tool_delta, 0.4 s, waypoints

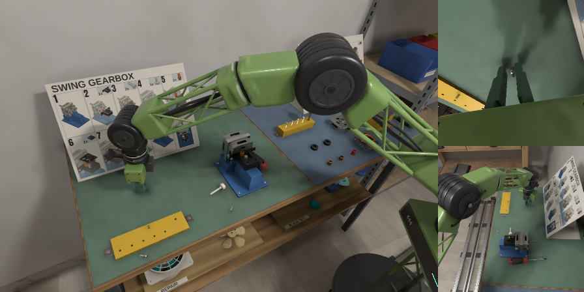R -187 673 524, 0 100 0, -7 0 100, 18. Base. Camera 680, 5 67 74, 100 -8 0

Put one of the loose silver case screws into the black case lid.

R501501512500500501500 B500500500
